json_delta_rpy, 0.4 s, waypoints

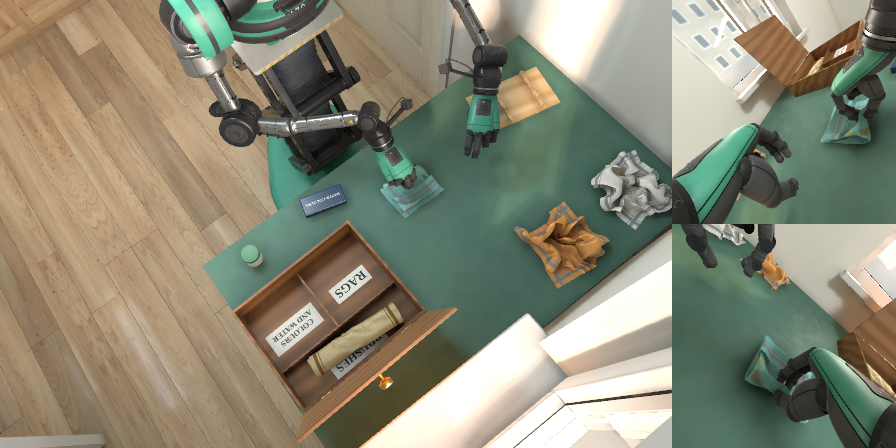R 458 22 825, 1 0 -100, 100 0 1, 1, tips 17 42 122, 24 59 124, 6 57 124, -10 43 56, -22 42 51. L 527 191 903, 19 -18 -97, -69 68 -26, 30, tips 15 -24 124, 23 -69 125, 6 -69 125, -10 -40 66, -22 -40 59. Base. Camera 953 -352 2203, -34 11 -93, 58 80 -12

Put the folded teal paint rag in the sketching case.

{"right": {"position": {"x": 52.0, "y": -2.3, "z": 148.9}, "rotation": {"roll": 0.0, "pitch": -5.6, "yaw": 0.0}, "grip": 0.00, "thumb": {"thumb_x": -0.2, "thumb_y": 8.3, "thumb_z": -3.6}, "index": {"index_x": -0.8, "index_y": -5.4, "index_z": -1.8}, "middle": {"middle_x": -0.3, "middle_y": -4.4, "middle_z": -1.9}, "ring": {"ring_x": -0.1, "ring_y": 0.3, "ring_z": -0.2}, "little": {"little_x": 0.4, "little_y": 0.0, "little_z": -0.1}}, "left": {"position": {"x": 0.1, "y": 0.0, "z": 0.0}, "grip": 0.32, "thumb": {"thumb_x": -0.3, "thumb_y": -0.3, "thumb_z": 0.0}, "index": {"index_x": 0.0, "index_y": 0.6, "index_z": 0.0}, "middle": {"middle_x": 0.0, "middle_y": 0.2, "middle_z": 0.0}, "ring": {"ring_x": -0.1, "ring_y": 0.0, "ring_z": 0.1}, "little": {"little_x": 0.4, "little_y": 0.0, "little_z": -0.4}}, "base": {"forward": 0.0, "left": -0.1, "turn_left": 0.0}}
